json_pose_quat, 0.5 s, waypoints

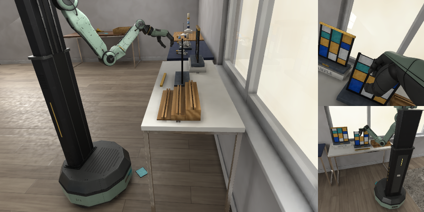R 553 484 1087, 32 32 -89, 93 8 36, 35, tips 19 29 148, 27 83 150, 5 83 150, -16 84 146. Base. Camera 876 -1089 1381, -23 86 -46, 97 23 -5
{"arm": {"position": [0.553, 0.484, 1.087], "rotation": [0.015, 0.639, 0.734, 0.231], "gripper": 0.035, "thumb": [0.019, 0.029, 0.148], "index": [0.027, 0.083, 0.150], "middle": [0.005, 0.083, 0.150], "ring": [-0.016, 0.084, 0.146]}, "base": [0.000, 0.000, 0.000]}

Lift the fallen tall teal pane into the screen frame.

{"arm": {"position": [0.518, 0.462, 0.896], "rotation": [-0.028, 0.675, 0.735, 0.051]}}
